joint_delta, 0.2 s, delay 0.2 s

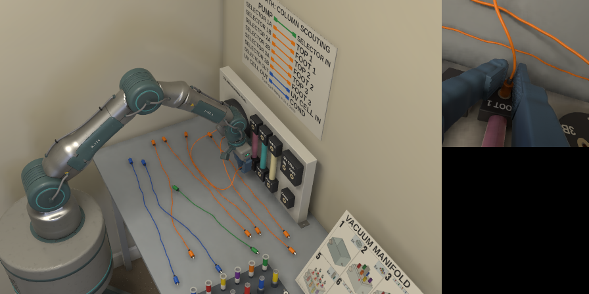R joints 11 48 84 1 36 -5, 702 -129 58, 20 -3 -98, 13 99 0, 12. Torso joints 161. Base. Camera -201 -1169 1451, 44 58 -69, 79 -61 0

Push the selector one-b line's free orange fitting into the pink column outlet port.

R500500499501503497515 B500500500
